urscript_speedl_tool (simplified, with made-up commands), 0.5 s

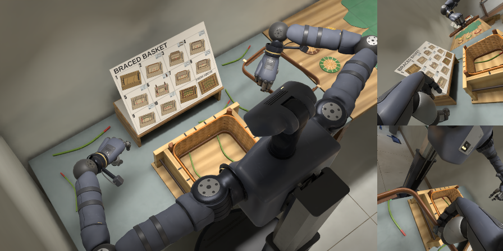R 299 1381 1000, 0 100 -1, -34 -1 -94, 0, tips 17 38 124, 16 54 125, 4 49 124, -10 43 56, -20 38 54. L -227 1388 717, 15 95 28, -46 31 -83, 22, tips 15 -21 124, 15 -73 125, 6 -43 74, -10 -41 66, -21 -39 59. Base. Camera 2410, 0 86 52, 100 0 0

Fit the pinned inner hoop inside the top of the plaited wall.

right: speedl(in_tool([0.053, 0.207, -0.072, -0.01, 0.03, -0.72]), a=5)
right: rq_move(255)
right: set_thumb([0.000, 0.000, 0.000])
right: set_index([0.000, 0.000, 0.000])
right: set_middle([0.000, 0.000, 0.000])
right: set_ring([0.000, 0.000, 0.000])
right: set_little([0.000, 0.000, 0.000])
left: speedl(in_tool([0.000, 0.000, 0.000, 0.00, 0.00, 0.00]), a=5)
left: rq_move(195)
left: set_thumb([0.000, 0.000, 0.000])
left: set_index([0.000, 0.000, 0.000])
left: set_middle([0.000, 0.000, 0.000])
left: set_ring([0.000, 0.000, 0.000])
left: set_little([0.000, 0.000, 0.000])
set_base([0.000, 0.000, 0.000])
